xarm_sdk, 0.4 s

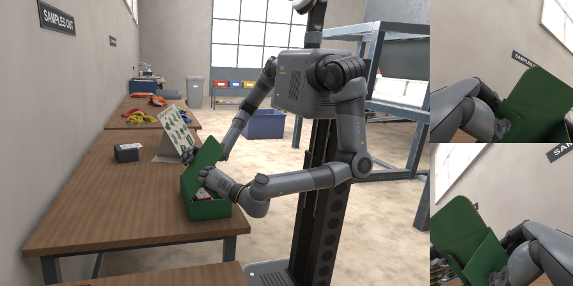R 481 -68 144, 19 94 -27, 78 3 63, 32, tips 18 22 124, 26 71 125, 6 71 124, -15 71 121. L 471 116 171, 24 -93 -27, -79 -3 -62, 0, tips 19 -38 122, 24 -55 124, 6 -54 125, -13 -53 121. Base. Camera 671 975 563, -24 -92 -30, -97 24 4
right.set_servo_cartesian([480.6, -68.3, 144.2, 113.4, -46.5, 151.2])
right.set_gripper_position(288)
right.move_thumb(18.2, 21.8, 123.8)
right.move_index(25.7, 70.6, 124.6)
right.move_middle(5.6, 70.8, 124.4)
right.move_ring(-14.7, 71.2, 121.3)
left.set_servo_cartesian([471.5, 115.8, 171.0, -113.4, -47.6, -147.7])
left.set_gripper_position(1)
left.move_thumb(19.4, -38.2, 121.9)
left.move_index(24.3, -55.4, 124.2)
left.move_middle(5.6, -54.2, 125.1)
left.move_ring(-13.1, -53.2, 121.2)
base.move(0.0, 0.0, 0.0)

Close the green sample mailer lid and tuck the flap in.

right.set_servo_cartesian([475.5, -68.0, 134.6, 109.1, -41.1, 154.1])
right.set_gripper_position(265)
right.move_thumb(17.2, 23.8, 123.8)
right.move_index(25.3, 71.1, 124.5)
right.move_middle(5.6, 70.7, 124.3)
right.move_ring(-15.1, 71.2, 121.3)
left.set_servo_cartesian([463.8, 113.1, 158.5, -108.8, -41.8, -150.4])
left.set_gripper_position(0)
left.move_thumb(21.4, -60.2, 112.9)
left.move_index(23.2, -41.5, 118.5)
left.move_middle(5.6, -44.7, 120.4)
left.move_ring(-13.1, -49.1, 119.2)
